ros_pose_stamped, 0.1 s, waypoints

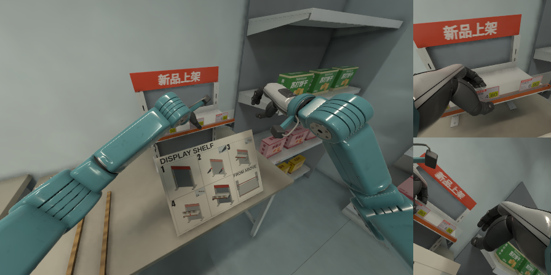R 548 -269 409, 71 3 -71, 71 3 71, 28, tips 15 25 124, 21 68 125, 4 68 126. L 661 -77 315, 32 -52 -79, -92 -36 -14, 40, tips 15 -20 124, 21 -74 125, 5 -74 125. Base. Head -12 35. Camera 167 -18 588, 80 -17 -57, -21 -98 0
right_pose: {position: {x: 0.5476, y: -0.2688, z: 0.4093}, orientation: {x: 0.637, y: 0.669, z: 0.277, w: 0.264}}
right_gripper: {position: 0.0281}
right_thumb: {thumb_x: 0.0154, thumb_y: 0.0248, thumb_z: 0.1242}
right_index: {index_x: 0.0208, index_y: 0.0679, index_z: 0.1250}
right_middle: {middle_x: 0.0040, middle_y: 0.0680, middle_z: 0.1257}
left_pose: {position: {x: 0.6605, y: -0.0770, z: 0.3148}, orientation: {x: 0.771, y: -0.550, z: 0.297, w: 0.123}}
left_gripper: {position: 0.0396}
left_thumb: {thumb_x: 0.0154, thumb_y: -0.0196, thumb_z: 0.1239}
left_index: {index_x: 0.0214, index_y: -0.0743, index_z: 0.1255}
left_middle: {middle_x: 0.0046, middle_y: -0.0742, middle_z: 0.1250}
base: {forward: 0.0000, left: 0.0000, turn_left: 0.000}
head: {pan: -0.209, tilt: 0.610}

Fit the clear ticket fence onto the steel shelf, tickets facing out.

right_pose: {position: {x: 0.5465, y: -0.2681, z: 0.4094}, orientation: {x: 0.637, y: 0.671, z: 0.276, w: 0.262}}
right_gripper: {position: 0.0287}
right_thumb: {thumb_x: 0.0154, thumb_y: 0.0246, thumb_z: 0.1244}
right_index: {index_x: 0.0206, index_y: 0.0674, index_z: 0.1250}
right_middle: {middle_x: 0.0040, middle_y: 0.0679, middle_z: 0.1257}
left_pose: {position: {x: 0.6544, y: -0.0685, z: 0.3359}, orientation: {x: 0.775, y: -0.547, z: 0.293, w: 0.123}}
left_gripper: {position: 0.0388}
left_thumb: {thumb_x: 0.0156, thumb_y: -0.0196, thumb_z: 0.1240}
left_index: {index_x: 0.0214, index_y: -0.0737, index_z: 0.1257}
left_middle: {middle_x: 0.0046, middle_y: -0.0737, middle_z: 0.1248}
base: {forward: 0.0000, left: 0.0007, turn_left: 0.000}
head: {pan: -0.214, tilt: 0.614}
